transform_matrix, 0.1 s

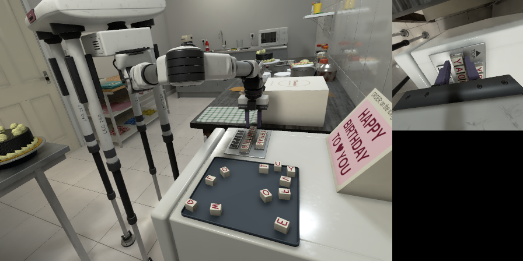R 566 293 40, 0 -1 -100, 93 36 -1, 34. Base. Camera 989 -406 409, -68 60 -42, 70 70 -12
matrix: -0.361 0.933 -0.003 0.566 0.933 0.361 -0.010 0.293 -0.008 -0.006 -1.000 0.040; gripper: 0.034
base: 0.000 0.000 0.000

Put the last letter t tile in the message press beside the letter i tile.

matrix: -0.253 0.967 -0.004 0.572 0.967 0.253 -0.010 0.284 -0.008 -0.006 -1.000 0.058
